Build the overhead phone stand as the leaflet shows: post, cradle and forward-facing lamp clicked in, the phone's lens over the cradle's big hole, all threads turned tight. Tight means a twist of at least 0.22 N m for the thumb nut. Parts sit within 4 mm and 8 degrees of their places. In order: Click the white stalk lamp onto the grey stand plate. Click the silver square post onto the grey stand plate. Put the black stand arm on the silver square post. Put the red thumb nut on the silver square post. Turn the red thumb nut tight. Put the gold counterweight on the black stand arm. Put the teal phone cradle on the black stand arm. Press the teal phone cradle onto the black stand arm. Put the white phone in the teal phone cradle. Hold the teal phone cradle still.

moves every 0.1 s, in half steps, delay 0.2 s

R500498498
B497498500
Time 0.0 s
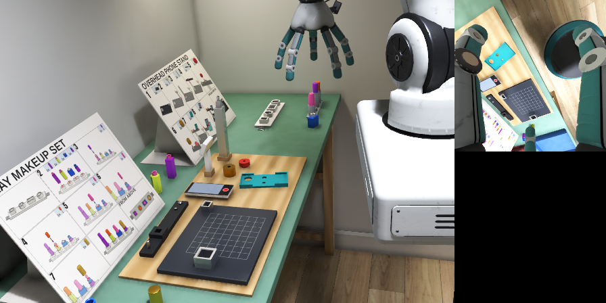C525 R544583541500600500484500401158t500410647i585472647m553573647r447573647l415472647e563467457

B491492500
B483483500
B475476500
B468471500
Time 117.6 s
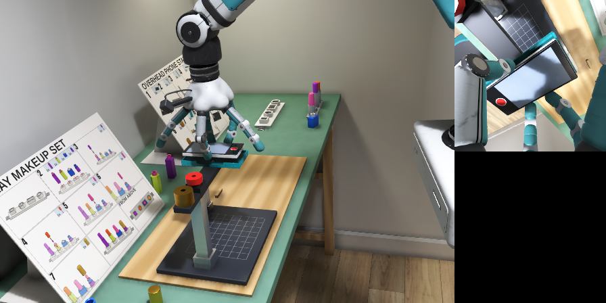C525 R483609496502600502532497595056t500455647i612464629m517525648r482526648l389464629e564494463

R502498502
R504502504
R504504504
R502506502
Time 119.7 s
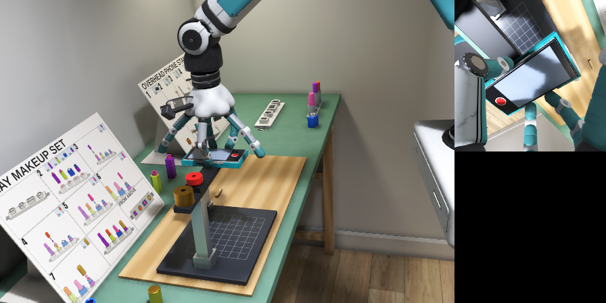C525 R483612497502600502533497594058t500452647i612464629m517525648r482526648l389464629e562495464

R504462500500500502500t500486499i484505512m509511499r491511498l516505512
R510446496502498506500t500485499i481506513m511514499r490513499l519506513
R518438493504498512500t500486499i484505510m512515499r488516499l516505510
R530444489507500520500t500488500i489504507m513517500r488517500l511504506
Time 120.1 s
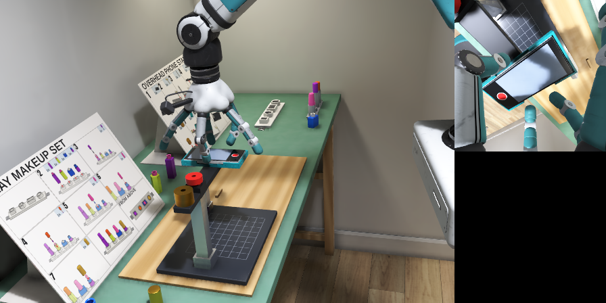C525 R483608497502600502533497594074t500444647i604466635m523532647r477532647l396466635e564494463

R542456485509500526500t500488501i493503504m513518500r487518500l507502504
R547462483511500530500t500489500m513518500r487518500
R545466483511500532500t500489500i497501501m512517499r488517499l502501501
R542472485509500530500t500489499m510514499r490514499
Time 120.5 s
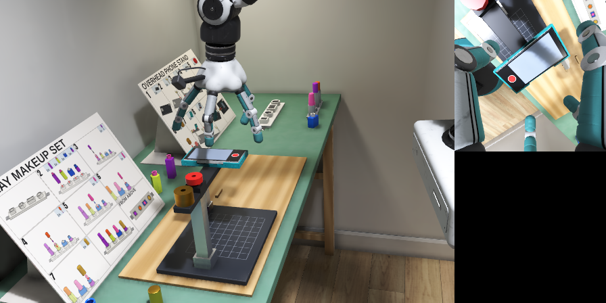C525 R489597494487599507532497595118t500426647i589471645m537551647r463552647l412471645e580486457

R538476487509500526500t500491500m508510499r492510499l501501500
R530480489507500520500
R520486491504498514500r498502500
R510492498
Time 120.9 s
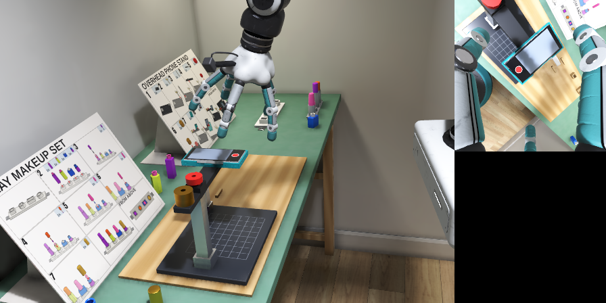C525 R496591491468594514533497594155t500413646i586472646m550569647r450569647l414472646e601482449

hold
R500500502
hold
hold
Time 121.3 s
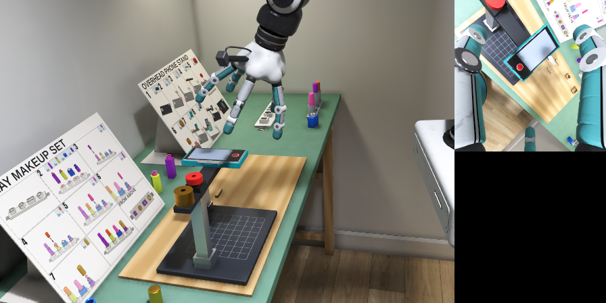C525 R500588490460590517533497594158t500410647i586472647m553573646r447573646l414472646e607482446

hold
hold
R500500502
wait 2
R502498502
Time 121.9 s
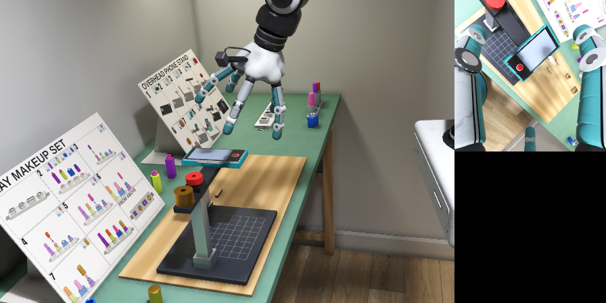C525 R499588490460590516533497594158t500410647i586472647m553572646r447573646l414472646e607482446

hold
hold
hold
hold
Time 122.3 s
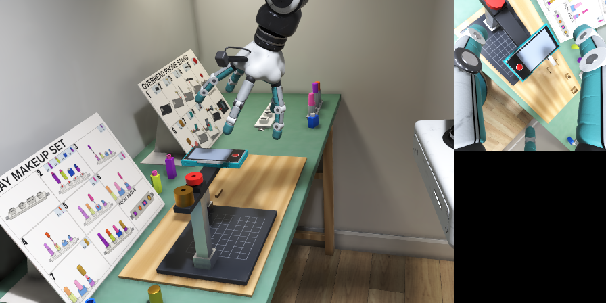C525 R499588490460590516533497595158t500410647i586472647m553572646r447573646l414472646e607482446

hold
hold
hold
hold
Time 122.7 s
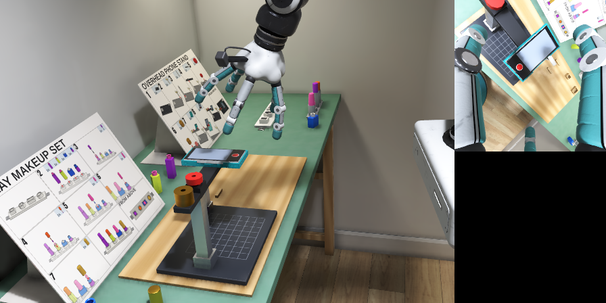C525 R499588490460590516533497594158t500410647i586472647m553572646r447573646l414472646e607482446

done
